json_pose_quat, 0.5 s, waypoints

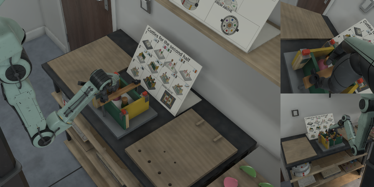R 478 -27 156, 2 1 -100, 87 48 3, 23, tips 20 29 148, 20 90 150, 8 52 90, -13 48 79. Camera -315 -942 1434, 51 46 -73, 67 -75 0
{"arm": {"position": [0.478, -0.027, 0.156], "rotation": [0.007, 0.507, 0.862, 0.012], "gripper": 0.023, "thumb": [0.020, 0.029, 0.148], "index": [0.020, 0.090, 0.150], "middle": [0.008, 0.052, 0.090], "ring": [-0.013, 0.048, 0.079]}}

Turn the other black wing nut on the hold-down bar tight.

{"arm": {"position": [0.458, 0.011, 0.156], "rotation": [0.007, 0.507, 0.862, 0.010], "gripper": 0.032, "thumb": [0.018, 0.021, 0.149], "index": [0.020, 0.089, 0.150], "middle": [0.008, 0.053, 0.089], "ring": [-0.013, 0.049, 0.079]}}
